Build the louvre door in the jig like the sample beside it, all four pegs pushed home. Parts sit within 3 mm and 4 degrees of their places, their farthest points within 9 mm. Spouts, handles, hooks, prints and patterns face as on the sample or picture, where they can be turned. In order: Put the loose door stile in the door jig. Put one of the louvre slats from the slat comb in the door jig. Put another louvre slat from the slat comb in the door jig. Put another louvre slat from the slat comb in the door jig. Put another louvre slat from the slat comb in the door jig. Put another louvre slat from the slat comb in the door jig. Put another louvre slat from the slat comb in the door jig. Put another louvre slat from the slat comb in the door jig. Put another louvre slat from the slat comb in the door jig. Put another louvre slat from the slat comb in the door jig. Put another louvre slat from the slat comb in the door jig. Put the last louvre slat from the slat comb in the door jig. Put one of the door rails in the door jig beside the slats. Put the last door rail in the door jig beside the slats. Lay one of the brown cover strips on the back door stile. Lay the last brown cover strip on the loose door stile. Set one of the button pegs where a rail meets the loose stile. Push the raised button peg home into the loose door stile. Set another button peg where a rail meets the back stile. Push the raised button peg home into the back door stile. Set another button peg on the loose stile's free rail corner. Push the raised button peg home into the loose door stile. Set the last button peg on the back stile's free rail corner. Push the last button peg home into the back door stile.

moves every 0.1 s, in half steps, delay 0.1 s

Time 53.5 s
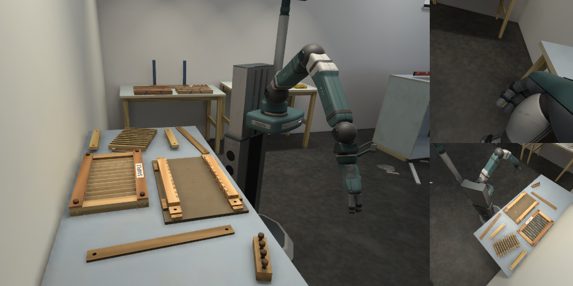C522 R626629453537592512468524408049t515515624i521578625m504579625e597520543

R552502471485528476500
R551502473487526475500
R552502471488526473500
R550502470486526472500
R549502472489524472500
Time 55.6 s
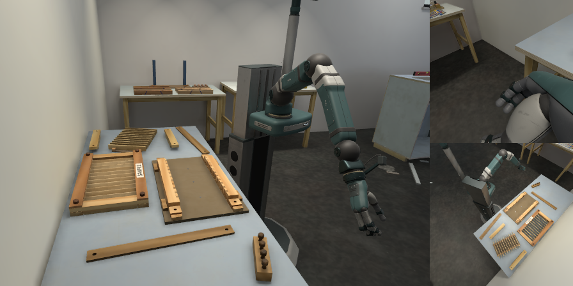C522 R623628422562572468434526429049t515515624i521578625m504579625e597528525

B529498433
R497500500 B532498430
B534498427
R498500499 B536497422
B537497417
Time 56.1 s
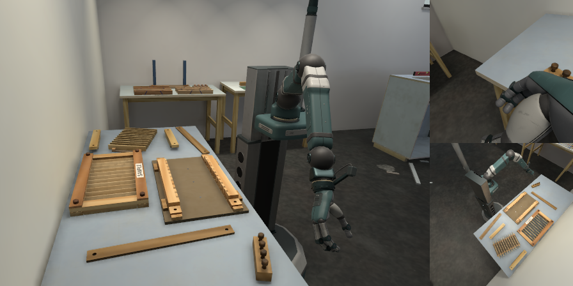C522 R577629401551572453417525450049t515515624i521578625m504579625e582528509

B538497416
B538497415
R500500500500500500500 B539497412
B540496411
B541496410
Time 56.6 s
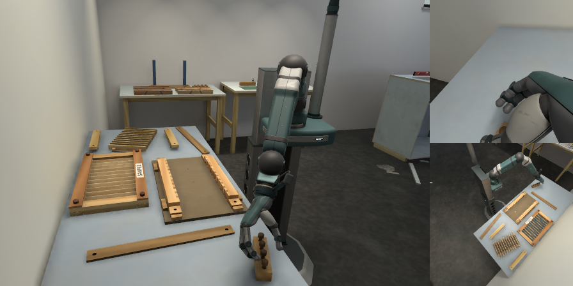C522 R521629394534572439406525478049t515515624i521578625m504579625e559528495

B540496412
B540496414
B539496415
B538497418
B536497421
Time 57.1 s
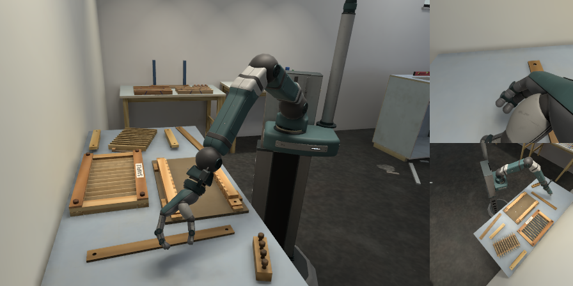C522 R471629403515572432403526505049t515515624i521578625m504579625e533528489

B535497423
B533497426
B531497432
B528497437
B526498443
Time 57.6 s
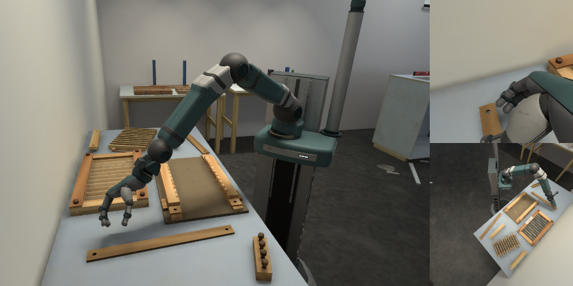C522 R427629424497572431408526531049t515515624i521578625m504579625e511528490

R500500500 B523498450
B521498455
B518498460
R502498501 B515498468
R503498500 B512499475
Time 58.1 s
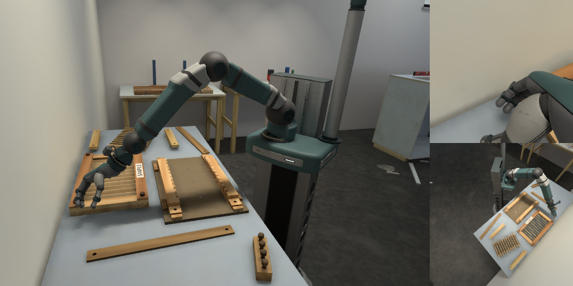C522 R403629442485572432415526546049t515515624i521578625m504579625e498528493

B508499482
R501500498 B505499488
R501500498 B502499492
B500499491
B499499484
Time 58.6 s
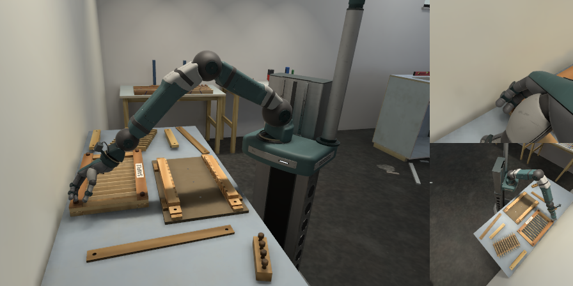C522 R397629448482572433417526550049t515515624i521578625m504579625e495528494

B500499473
R498500503 B500499463
B500499456
B500499448
R500498503 B500499440
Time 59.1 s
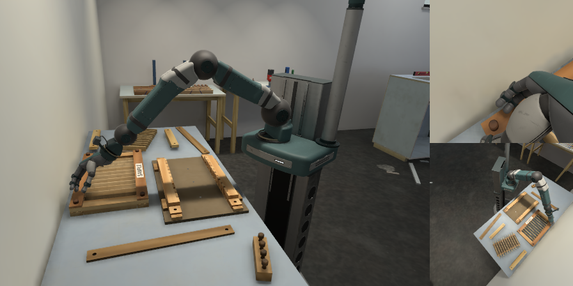C522 R389629468474572435423526559049t515515624i521578625m504579625e490528505

B499499433
B499499427
R502500501 B500499422
B500499418
B499499416
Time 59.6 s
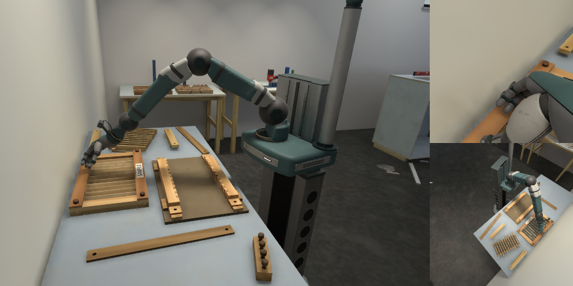C522 R379629517459572444441526576049t515515624i521578625m504579625e486528527

B499499415
R500498503 B499499413
B499498414
B499498416
B499498420
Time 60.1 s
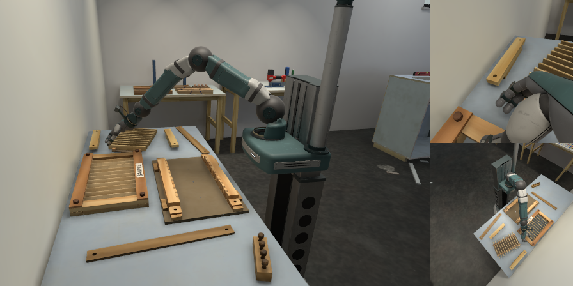C522 R385629582443572461469526592049t515515624i521578625m504579625e489528554

B498498424
R501500498 B498498429
B499498434
B500498441
R498500499 B500498451
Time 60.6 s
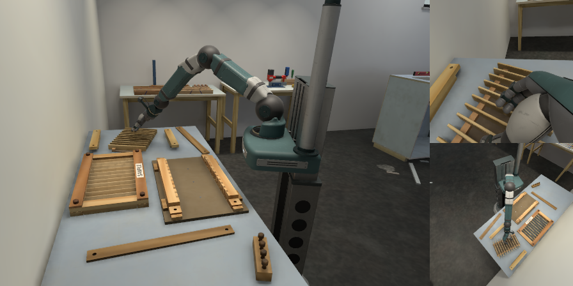C522 R402629623435572475491526596049t515515624i521578625m504579625e498528573

R498500499 B499498461
B499498469
B499498477
R500500500 B500498487
R498500496
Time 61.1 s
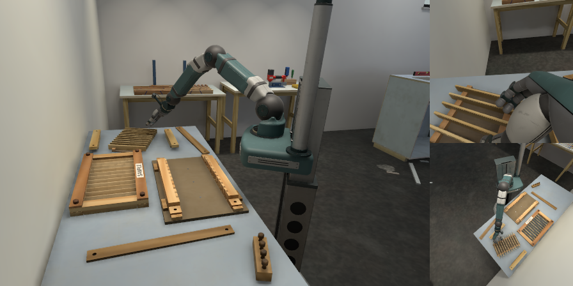C522 R414629643433572482502526597049t515515624i521578625m504579625e503528581

hold
hold
hold
hold
R488506513t500512500i500488500m501488500 B500500500
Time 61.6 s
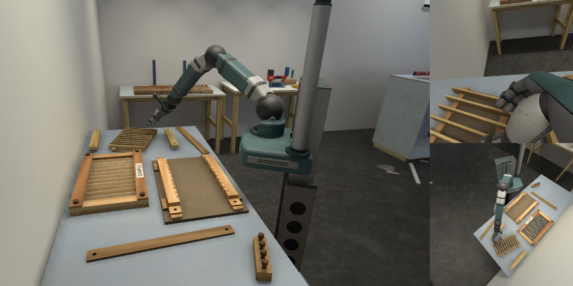C522 R414629643433572482502526597049t515515624i521578625m504579625e503528581

R471512531
R453520552t500512500i500488500m500488500
R439526567500500497500t500510500i500495500m500495500
R433532572t500503500i500496500m500495500
R438534568t500504500i500496500m500496500
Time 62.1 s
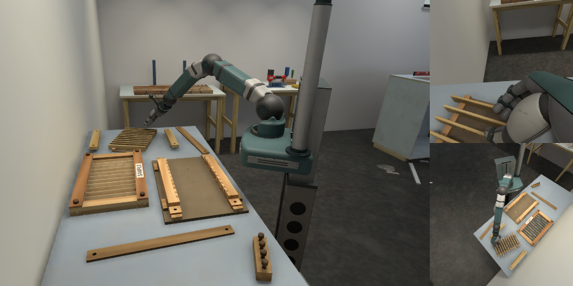C522 R404633654434573482502526597020t515530625i521565625m504565625e497547587

R463534545t500503499i500497500m500499500
R486532522t501511497i499493498m500497499
R500520507t500504499i499497499m500498499
Rt501508498i499495499m500496499
R502502501500500500500t500498501i500502501m500500501
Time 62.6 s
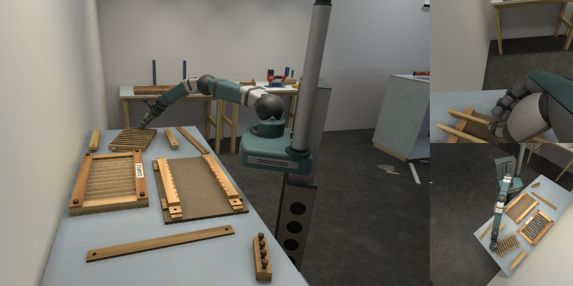C522 R397640661434573483503526597007t515537623i521558624m504560624e495562589

Rt500504499i500498499m500499500
Rt499494502i501504501m500502501
hold
hold
hold
